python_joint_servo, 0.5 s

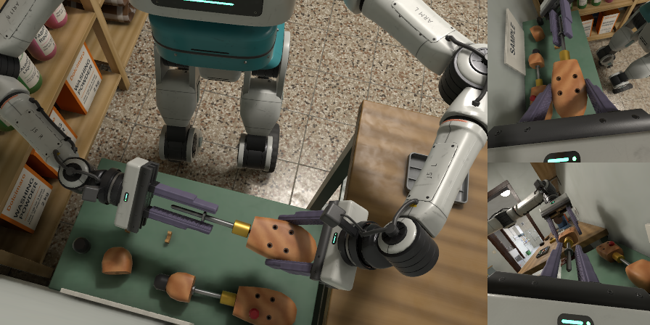R joints 51 40 -70 96 -22 27 -62, 501 45 147, 21 98 0, 78 -16 -60, 30. L joints 98 44 -98 71 -49 81 -78, 529 182 145, -12 -57 -81, -98 20 1, 73. Torso joints 304. Base. Camera 689 103 907, -37 0 -93, -10 99 4
right.servo_j([0.884, 0.707, -1.214, 1.673, -0.386, 0.479, -1.075])
right.gripper.move(0.030)
left.servo_j([1.704, 0.777, -1.711, 1.245, -0.857, 1.418, -1.366])
left.gripper.move(0.073)
torso.move(0.304)
base.move(0.000, 0.000, 0.000)

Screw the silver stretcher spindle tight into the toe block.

right.servo_j([0.736, 0.650, -0.998, 1.677, -0.720, 0.546, -1.905])
left.servo_j([1.702, 0.778, -1.710, 1.244, -0.855, 1.418, -1.368])
left.gripper.move(0.063)
torso.move(0.305)
